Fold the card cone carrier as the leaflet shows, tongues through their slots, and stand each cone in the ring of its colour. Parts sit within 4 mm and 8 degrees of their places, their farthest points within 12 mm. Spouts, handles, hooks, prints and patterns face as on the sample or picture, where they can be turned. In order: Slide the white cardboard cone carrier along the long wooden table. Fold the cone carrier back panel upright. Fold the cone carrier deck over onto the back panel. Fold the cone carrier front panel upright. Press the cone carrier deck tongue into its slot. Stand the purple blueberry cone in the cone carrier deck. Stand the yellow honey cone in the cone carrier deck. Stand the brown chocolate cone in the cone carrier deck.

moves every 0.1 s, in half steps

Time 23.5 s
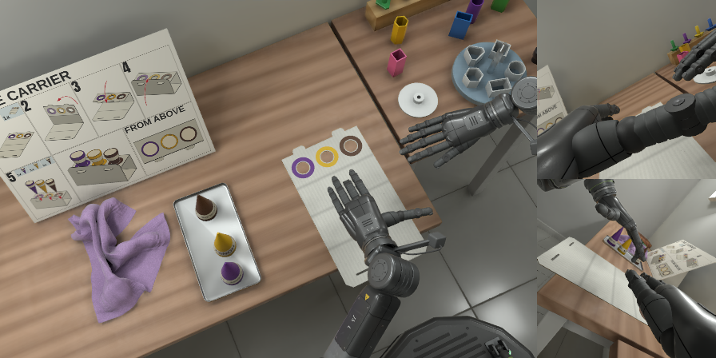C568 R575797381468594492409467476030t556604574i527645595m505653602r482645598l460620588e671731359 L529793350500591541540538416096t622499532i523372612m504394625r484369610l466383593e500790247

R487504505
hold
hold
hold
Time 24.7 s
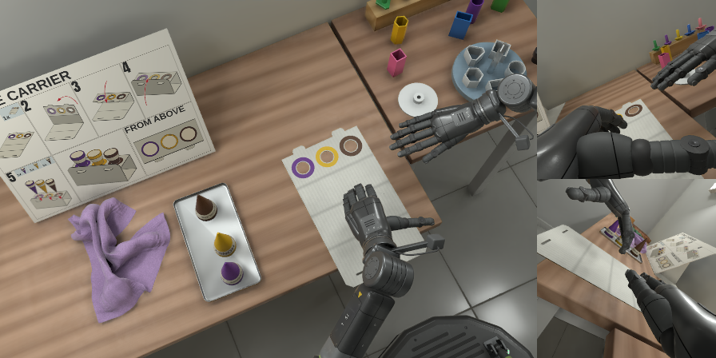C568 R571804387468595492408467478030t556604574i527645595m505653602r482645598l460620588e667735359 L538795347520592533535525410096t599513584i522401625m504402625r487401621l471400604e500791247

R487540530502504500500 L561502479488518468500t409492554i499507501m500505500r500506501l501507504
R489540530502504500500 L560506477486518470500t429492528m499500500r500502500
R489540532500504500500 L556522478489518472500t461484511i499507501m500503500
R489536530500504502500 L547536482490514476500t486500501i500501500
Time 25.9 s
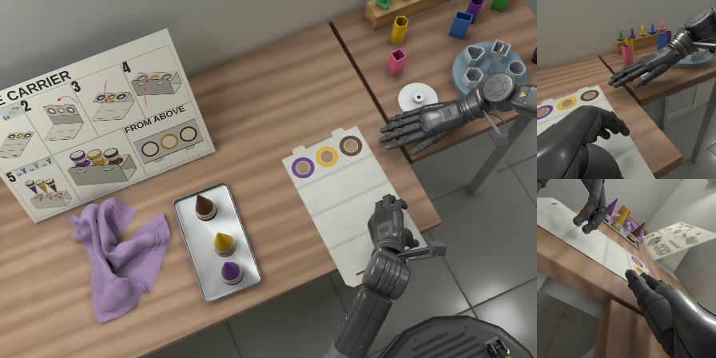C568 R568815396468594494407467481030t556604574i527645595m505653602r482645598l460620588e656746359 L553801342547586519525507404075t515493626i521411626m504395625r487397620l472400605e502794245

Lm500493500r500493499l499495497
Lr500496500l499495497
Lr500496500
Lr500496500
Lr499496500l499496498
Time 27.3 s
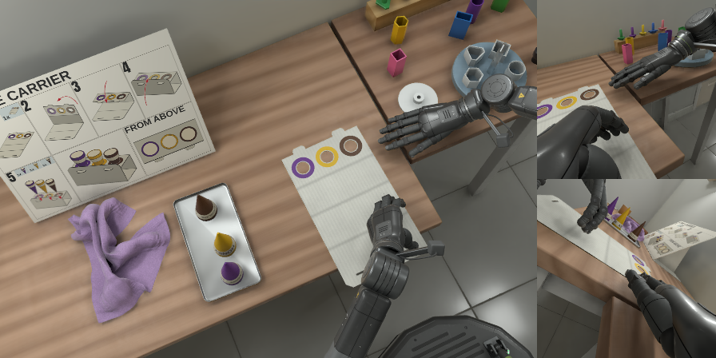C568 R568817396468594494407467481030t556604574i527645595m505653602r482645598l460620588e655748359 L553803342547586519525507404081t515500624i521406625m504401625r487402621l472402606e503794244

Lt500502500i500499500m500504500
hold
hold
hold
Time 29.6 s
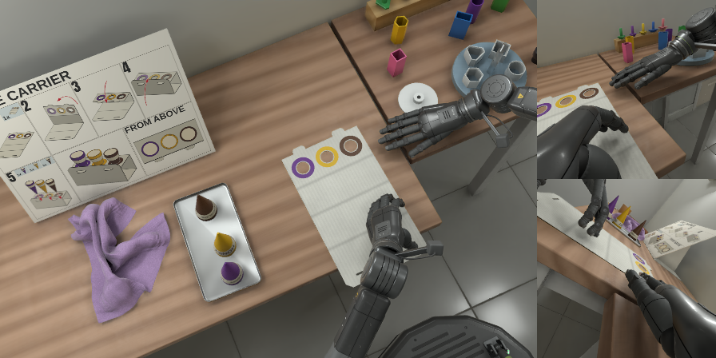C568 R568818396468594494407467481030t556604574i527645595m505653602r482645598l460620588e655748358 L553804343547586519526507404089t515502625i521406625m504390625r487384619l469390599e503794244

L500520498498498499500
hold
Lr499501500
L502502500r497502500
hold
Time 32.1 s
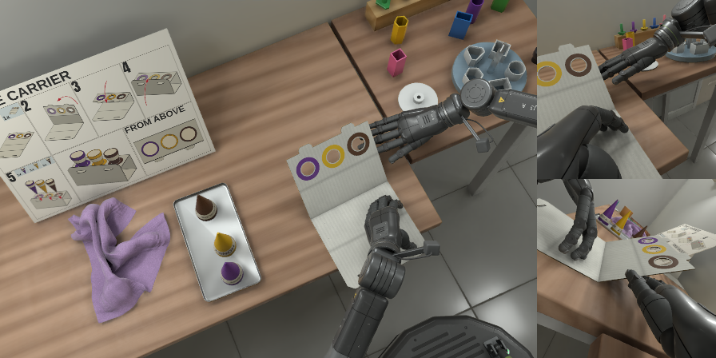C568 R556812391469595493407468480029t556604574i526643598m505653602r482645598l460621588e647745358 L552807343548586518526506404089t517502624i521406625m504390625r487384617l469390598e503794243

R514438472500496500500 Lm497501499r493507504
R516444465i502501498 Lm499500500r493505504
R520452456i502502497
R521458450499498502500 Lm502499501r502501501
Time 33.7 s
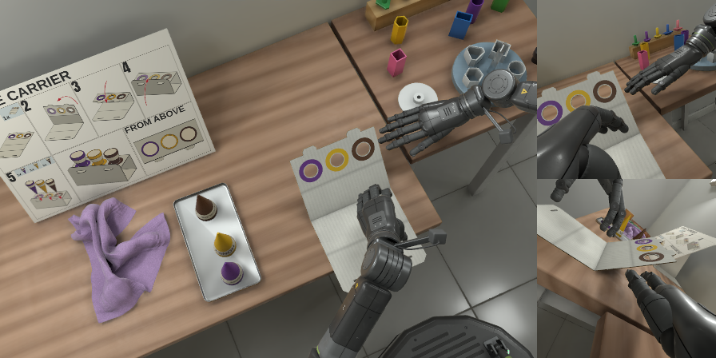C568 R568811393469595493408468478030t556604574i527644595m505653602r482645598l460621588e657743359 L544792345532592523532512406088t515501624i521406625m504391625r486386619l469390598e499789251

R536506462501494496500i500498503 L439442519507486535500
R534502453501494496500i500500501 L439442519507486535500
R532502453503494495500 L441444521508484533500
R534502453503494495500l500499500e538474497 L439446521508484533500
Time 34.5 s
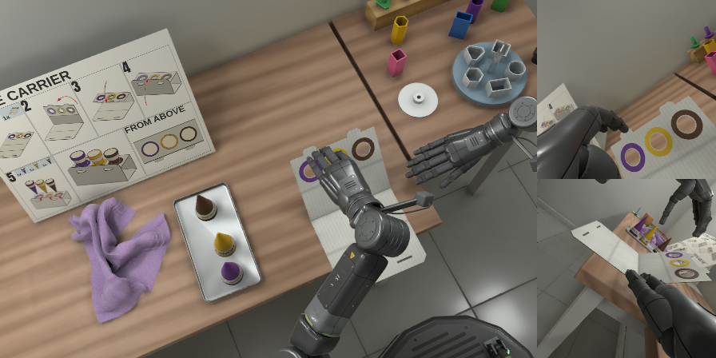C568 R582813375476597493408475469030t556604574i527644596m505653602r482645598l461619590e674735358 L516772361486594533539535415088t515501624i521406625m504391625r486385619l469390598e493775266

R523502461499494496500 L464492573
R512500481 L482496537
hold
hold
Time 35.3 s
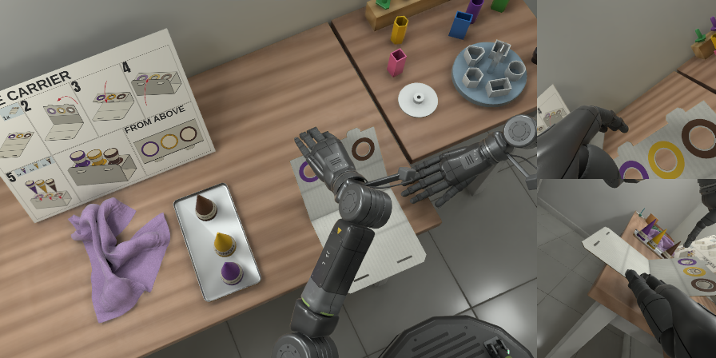C568 R576815364477597492408476470030t556604574i527644596m505653602r482645598l460620588e673734359 L511777372487595529538531413088t515501624i521406625m504391625r486385619l469390598e495774272

R440526447500506500500 L484548527490506494500
R465532467 L493544514497504497500
R488534486 L502542500502502501500
R501520498 L506542490507500504500
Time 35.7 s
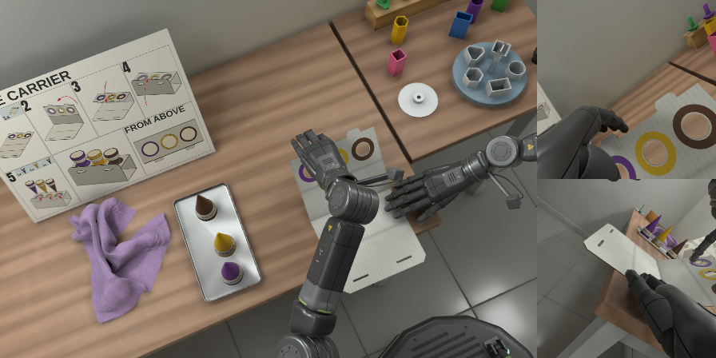C568 R569821359476597493407475472031t556604574i527644596m505655599r482646596l460620588e665737360 L509787374489596527536529411088t515501624i521406625m504391625r486385619l469390598e496776271

L505538488512500505500
Ri500499501 L503524489520500507500
Ri500498502m500497504 L503508489530500511500
Rr500498502 L503500489536500514500
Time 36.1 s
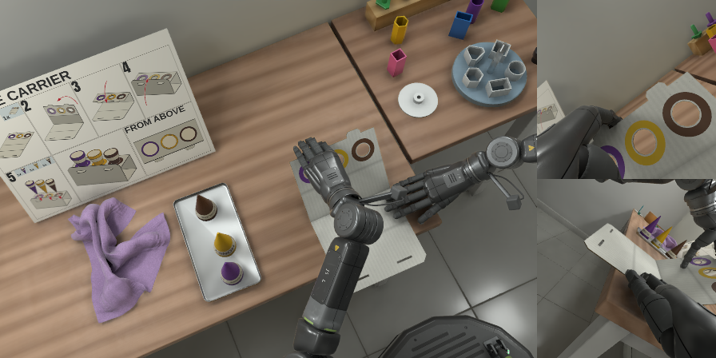C568 R569821359476597492407474472031t556604574i527644596m504656599r482646596l460620588e666739359 L510791373483589542533546418089t515501624i521404625m504391625r486385619l469390598e497782263

Rm500496505 L505498488537500516500
R502504500i500498502 L505498488537500516500
Rm500496505r501498502 L505500488537500516500e521536453
Ri500498502m500495505 L506500484539500515500e527540452
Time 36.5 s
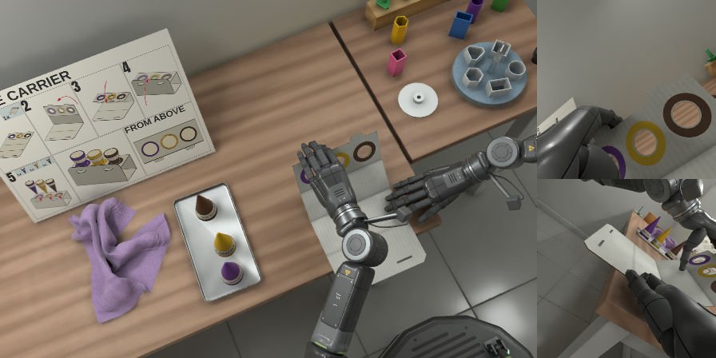C568 R569821359475597493408474472030t556604574i527644596m504655600r482645597l460621588e666739359 L510790371474573563527569432089t515502624i521404625m504391625r486385619l469390598e500789253

Ri500498503m500495506 L509500477536500514500
Rr500498503 L514498466525500510500
Rm500495506 L520494454514500505500t500502500
Rl500502497 L521492445t500501500
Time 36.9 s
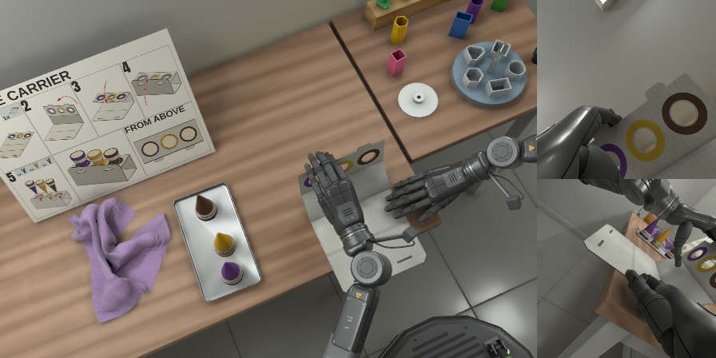C568 R569821359475596492408474472030t556604574i527644597m505655601r482645598l460621588e666739359 L513788364471561574523580444091t515501625i521400624m504390625r486384619l469390598e505796244

Ri500498502 L521496443
L521502445e496500458
Rm500495506 L520508448496500499500e496498460
L520512448493500498500e498498459
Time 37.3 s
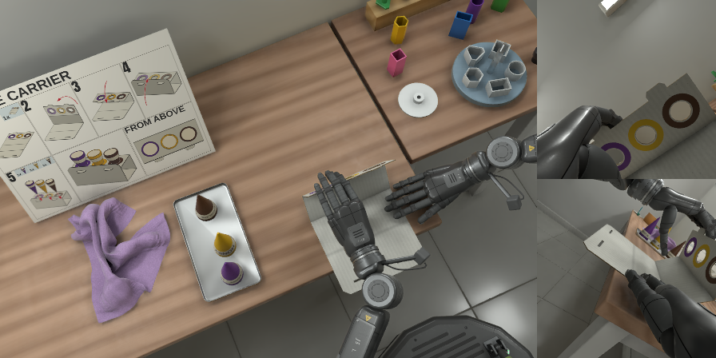C568 R569821359475596492408474472030t556604574i527643597m504654601r482645598l461620588e666739359 L518788353471562573523579443090t515501625i521402625m504390625r486384619l469390598e505796235

Rr501499501 L518514448491502498500e494494458
Rm500494506 L512516456494514499500e473474449
L501516463494528499500
Ri501499501 L496514466496536499500
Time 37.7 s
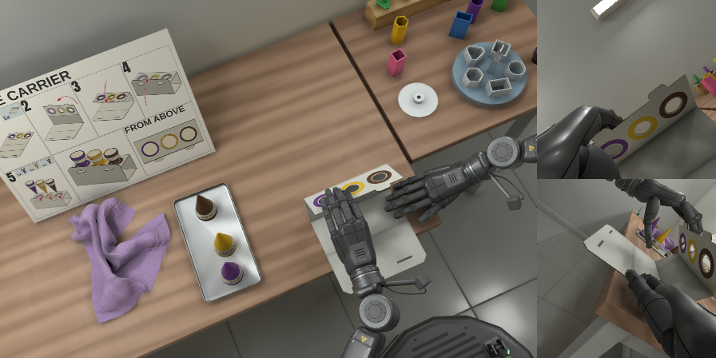C568 R569821359475596493408474472030t556604574i527643597m504654601r483645598l461620588e666739359 L520791344481565574515576437089t515501625i521403625m504390625r486384619l469390598e500791225

L494514468496540499500
Rm500494506 L492514475498540499500
L491512482500540498500
Ri500499501 L490510486500540498500
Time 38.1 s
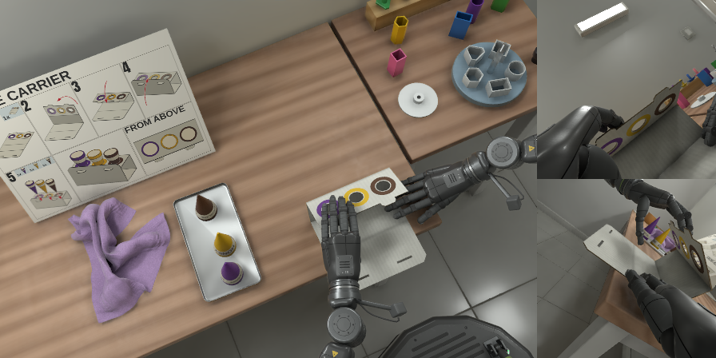C568 R569821359475596493408474472030t556604574i527643597m505654601r483645598l461620588e666739359 L520794340503565576497576435090t515501625i521403625m504390625r486384619l469390598e491779215

Rm500493507r500499501 L489510490502540500500
L490510494502538500500
L489508497503538497500
Rm499492508 L487504499503540497500
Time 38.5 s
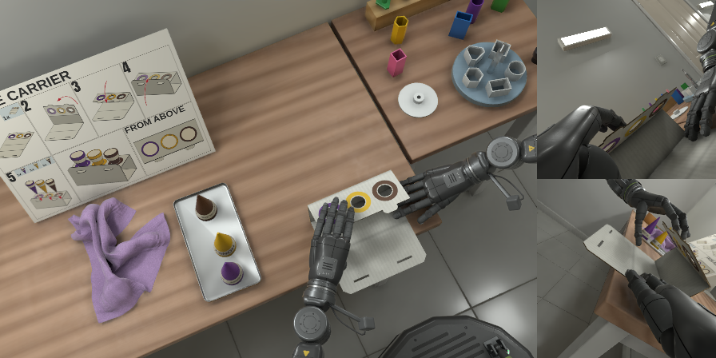C568 R569821359475596493408474472029t556604574i527643597m504654601r482645598l461620588e666739359 L518796338524564573480577439090t515501625i521403625m504390625r486384619l469390598e490777213

L490504502505540497500
L489502505505540497500
Rm500492508 L489504505505538497500
Rm500492509 L489502507505538497500
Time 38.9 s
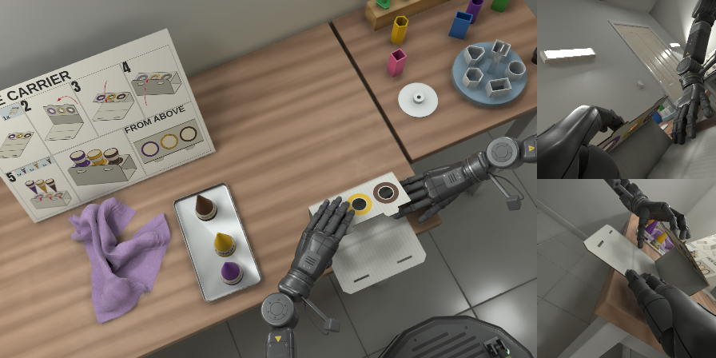C568 R569821359475596493408474472029t556604574i527643597m504653601r482645598l461620588e666739359 L516797339546560566466580450090t515501625i521402625m504390625r486384619l469390598e489778220

L492502508505538495500
Ri500500501 L492506508505532495500
Rm500493508 L493512506503524497500
L498518500
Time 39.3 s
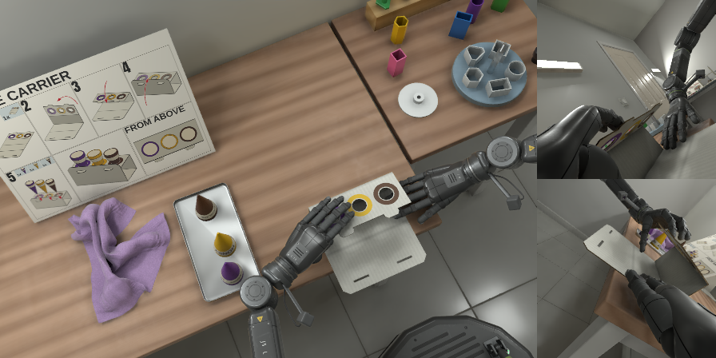C568 R569821359475596493408473472030t556604574i527644597m504654601r482645598l461621588e666739359 L515798340560556557459583461088t516499625i521402625m504390625r486384619l469390598e489780231

L500522500500504500500
Rr501500500 L502520500t499505499i499503500
Ri500500499 Lt499509499i499502500
Ri501500500 Lt499512499i499501500
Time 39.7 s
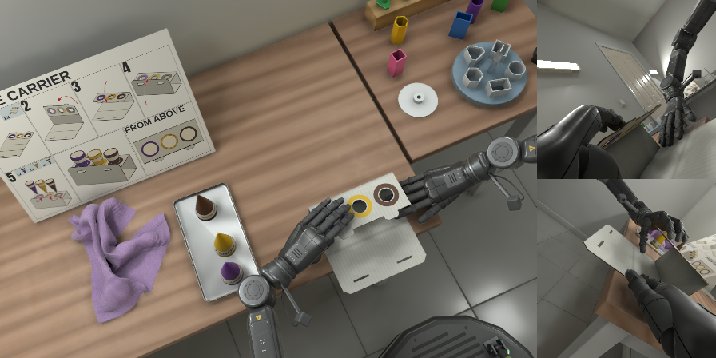C568 R569821359475596493408474472030t556604574i527643598m504654602r483645597l461621588e666739359 L515800340561556556459583461081t515492625i521400624m504390625r486384619l469390598e489781232

Ri501500499m500493507r500499500
Rr499500500 Lt499514499
hold
R504504501i500501498m500492508
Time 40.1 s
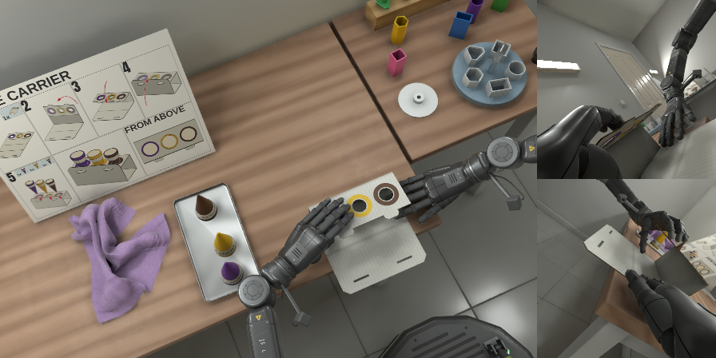C568 R569821359475596493408474472029t556604574i527643598m504654602r482645597l461621588e666739359 L515799340561556556459583461082t515492626i521399624m504390625r486384619l469390598e489781232

R505490503 L506512499501502504500
R508474506 L508512498503506512500
R531472517501498496500i501503496 L510512498504508516500
R560484526i501503496 L512512497504508517500
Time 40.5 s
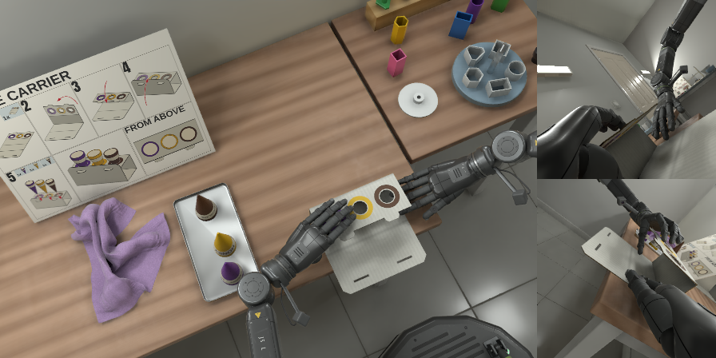C568 R573817361477597493407476471025t556604574i527642599m504646609r482645597l461621588e668735359 L515800339559560555451580465080t516491626i520401624m504390625r486384619l469390598e489780233

R574496508500504502500m500505495 L512512497503506514500
R570502476499510506500m500507493
R556508437498516509500
R543512407499520511500
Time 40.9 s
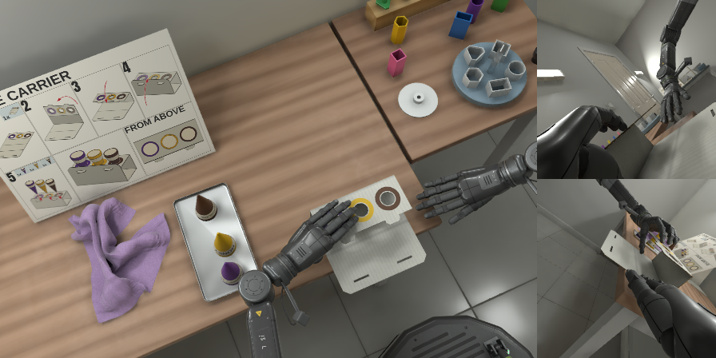C568 R586818353471596494407471480028t556604574i527642599m504653603r482645597l461621588e684735356 L516800339557561554447578467079t515491626i520402624m504390625r486384619l469390598e488779233

R533512391497522513500 L504512501
R530512388498524515500
R529518392498524515500
R526524397497522513500
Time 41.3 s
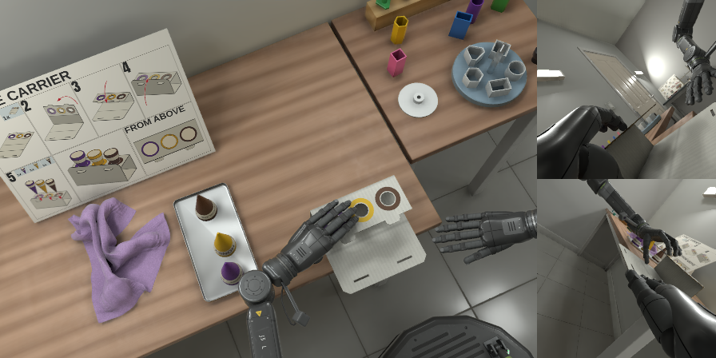C568 R592821331461592499408461496028t556604574i527642599m504653602r482645597l461621588e697744348 L516800339557561554447578467079t515491626i520402624m504390625r486384619l469390598e488779234

R510540423499518511500e527584460
R489558449500514510500e501588469
R456550465499510506500
R428522468
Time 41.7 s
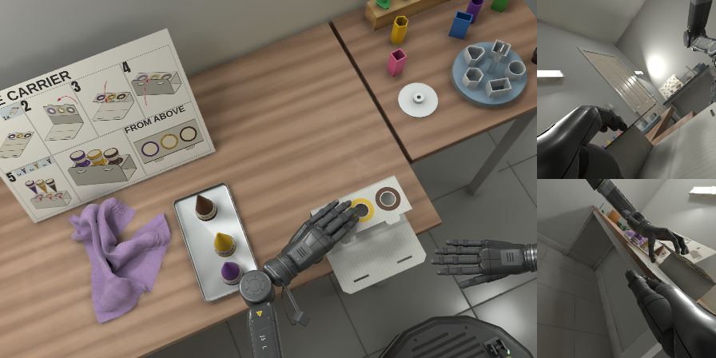C568 R588830320456590502410456505028t556604574i527642599m504653602r482645597l461621588e698761343 L516800339557561554447578467080t515491626i520402624m504390625r486384619l469390598e488779234

R411504466
R409500467e395528532
R411500466e395524526
R413498466e395522518
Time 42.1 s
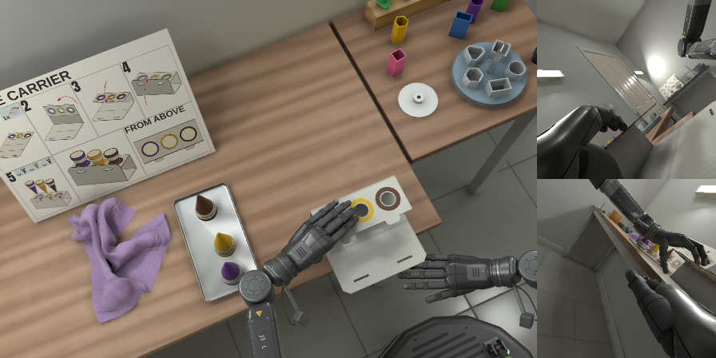C568 R569831312457590502410457505028t556604574i527642599m504653602r482645598l461621588e676767349 L516800339557561554447578467080t515491626i520402624m504390625r486384619l469390598e488779234

R418492467e400516510
R424486469500500498500e405506507
R436474475501502494500r501500500e412490509
R451464483500506492500e422476511
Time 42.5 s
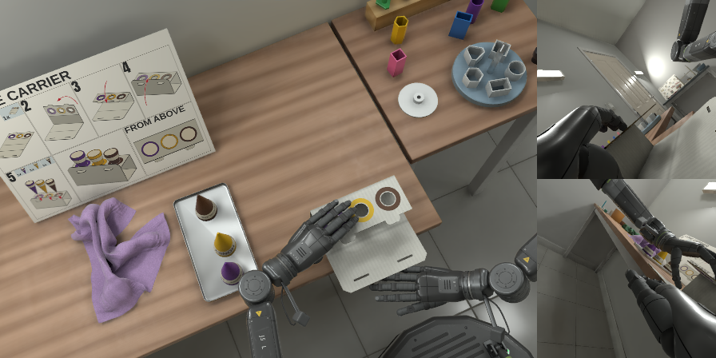C568 R554827306460591503409459506028t556604574i527642599m504653602r482645598l461621588e656769351 L516800339557561554447578467080t515491626i520402624m504390625r486384619l469390598e488779234

R459456485500506490500e429466511
R462456487500506490500l499502497e433462510
R466456494500504492500l499503496e442460508
R466456504e455456509
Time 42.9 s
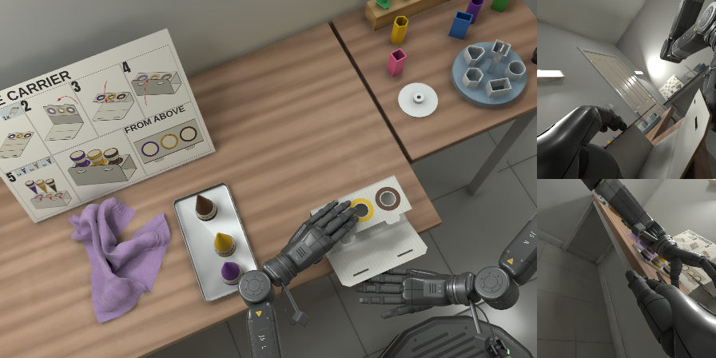C568 R547819304466594504407465510028t556604574i527642599m504653602r483645598l461621588e643762353 L516800339557561554447579467080t515491626i520402624m504390625r486384619l469390598e488779234

R467456518500500498500l499503495
R467460527l499503495
R470466538l499503494
R473472542l499503494
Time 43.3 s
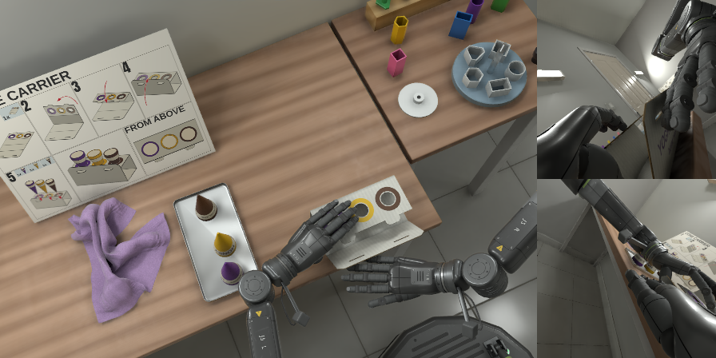C568 R540811310466594504406466509028t556604574i527642599m504653602r483645598l461621588e638753355 L516800339557561554447578467080t515491626i520402624m504390625r486384619l469390598e488779234

R483482533l499503493
R494492516l498503493
Rl498503493
Rl498505492
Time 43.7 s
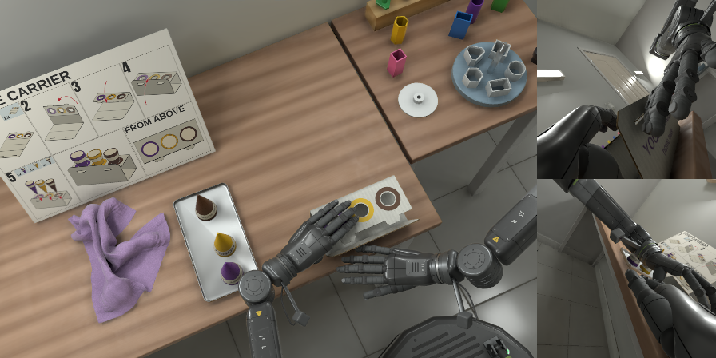C568 R538810313466594504406466509028t556604574i527642599m504653602r483645598l460624582e638750356 L516800339557561554447578467080t515491626i520402624m504390625r486384619l469390598e488779233

Rl498502497
hold
Rl499500501
Rl499500501 L504512501500500500500
Rl499500502 L504512501501502498500
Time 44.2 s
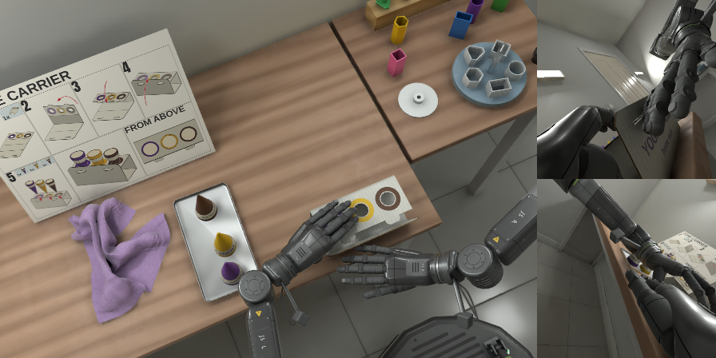C568 R538810313466594504407466509028t556604574i527642599m504653602r483645598l460625581e638750356 L516800339558561555448579468080t515491626i520401624m504390625r486384619l469390598e488779234

Rl499499502 L504512499503502497500
Rl499499502
Rl499498502 L504512501
hold
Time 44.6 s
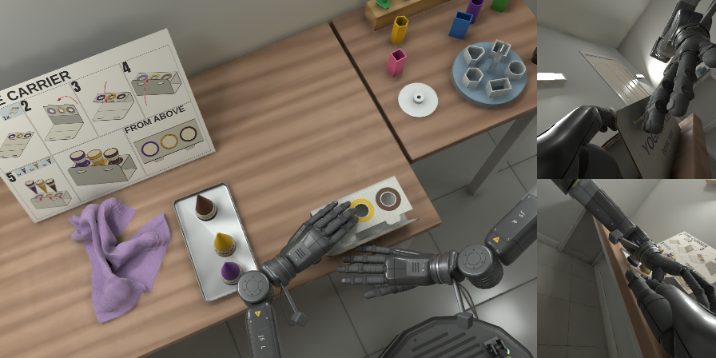C568 R538810313466594504407466509028t556604574i527642599m504653602r483645598l460624583e638750356 L516800339559559555448580469080t515491626i520401624m504390625r486384619l469390598e488780234

Rl499498502
R500498502l499498503
hold
Rl499499501 L504510501502500500500
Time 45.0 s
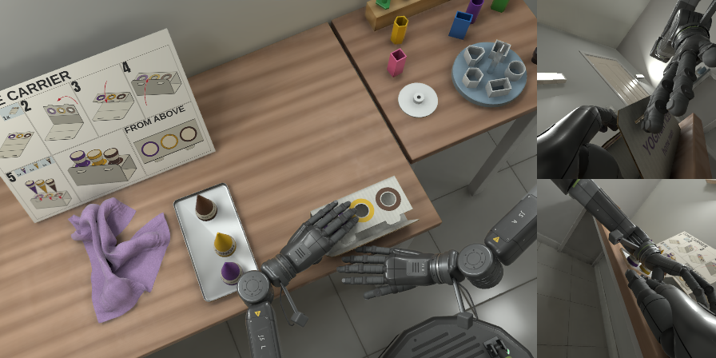C568 R538810313466594504407466509028t556604574i527642599m504653602r483645598l460622586e638750356 L516800339559559555448580470080t515491626i520401624m504390625r486384619l469390598e488780234

Rl498501499 L504510499502502500500
hold
hold
Rl499501498
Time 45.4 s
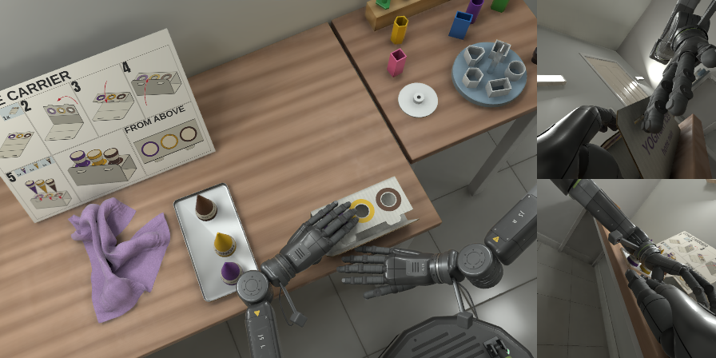C568 R538810313466594504406466509028t556604574i527642599m504653602r483645598l460622586e638750356 L516800338560558555448581471080t514491626i520401624m504390625r486384619l469390598e489780234

Rl499501498
hold
L506512501499500504500
Rl499501499 L506512501499500506500
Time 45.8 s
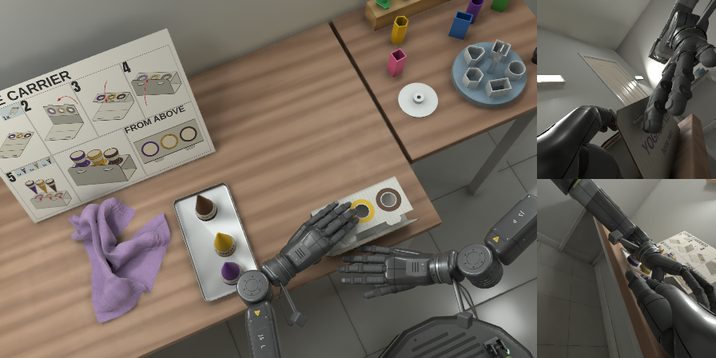C568 R538810313466594504406466509028t556604574i527642599m504653602r483645598l460622585e638750356 L516800338559559555447580471080t514491626i520401624m504390625r486384619l469390598e489780234

L506512501499500506500
hold
hold
L507512502497500505500
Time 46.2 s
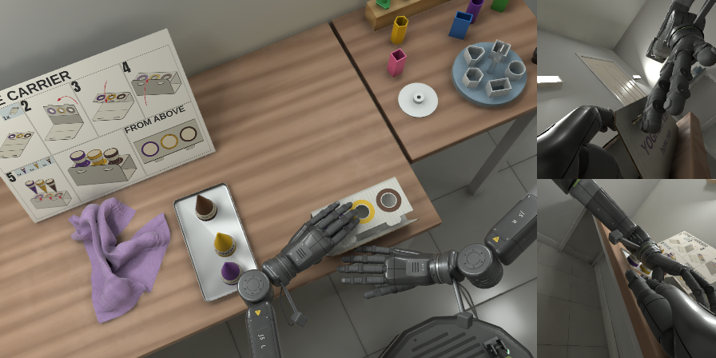C568 R538810313466594504407466509028t556604574i527642599m504653602r483645598l460622586e638750356 L516800338558560555446579471080t514491626i520401624m504390625r486384619l469390598e488779234

Rl499502498 L507512502496500507500
L507512502
hold
Rl500500499
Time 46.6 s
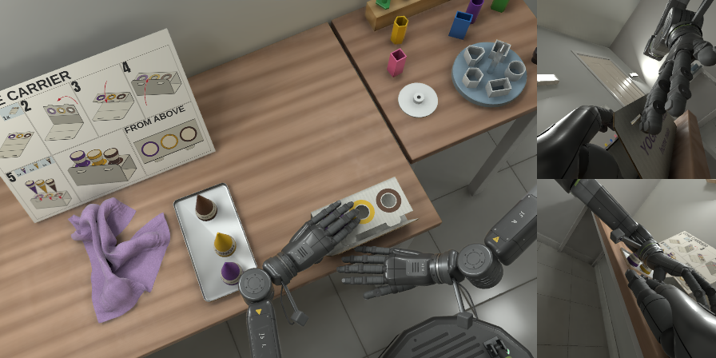C568 R538810313466594504407466509029t556604574i527642599m504653602r483645598l460623585e638750356 L517800338557562554444577470079t514490626i520402624m504390625r486384619l469390598e488779234

Rl500499500
Rl500500499
L504512501498498499500e508512498
Rl499501499 L500510502500496492500
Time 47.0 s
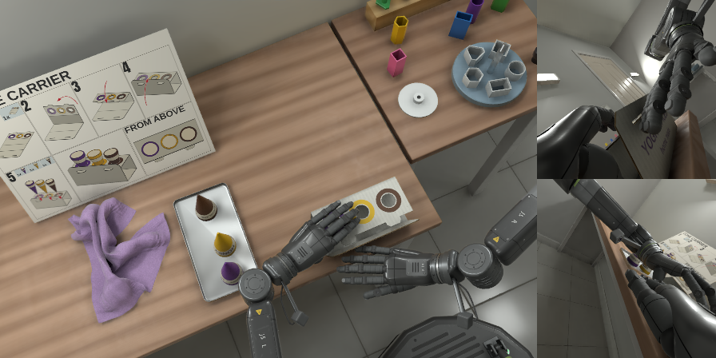C568 R538810313466594504407466509029t556604574i527642599m504653602r483645598l461623584e638750356 L516800339557562554445578470079t514491626i520402624m504390625r486384619l469390598e488779234

Rl499501499 L500510500500496490500
L500510500501498494500
Rl499500500
Ri500502497
Ri500502498
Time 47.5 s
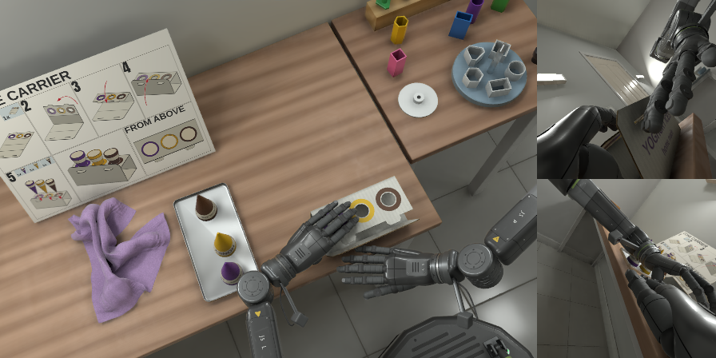C568 R538810313466594504407466509028t556604574i527642599m504653602r483645598l461623585e638750356 L516800338559559555448580470080t514491626i520400624m504390625r486384619l469390598e489781234

Ri500502497l498500500
R500498510
R498494519i500502497
R497494521i500502498
